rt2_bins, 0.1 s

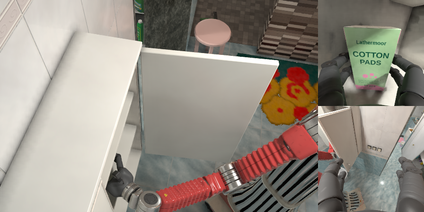R 347 -95 418, 42 77 -48, 90 -43 10, 126, tips 18 -74 147, 18 74 147, -18 74 147, -18 -74 147. L 373 819 73, 95 27 -14, 28 -96 0, 74, tips 18 47 146, 18 -44 146, -18 -44 147, -18 45 147. Camera -82 886 1093, 44 -31 -84, -55 -84 2

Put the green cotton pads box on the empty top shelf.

0 128 128 128 128 128 128 0 128 128 128 128 128 128 128 128 128 128 128 128 128 128 128 128 128 128 113 128 127 128 128 128 128 128 127 128 128 128 128
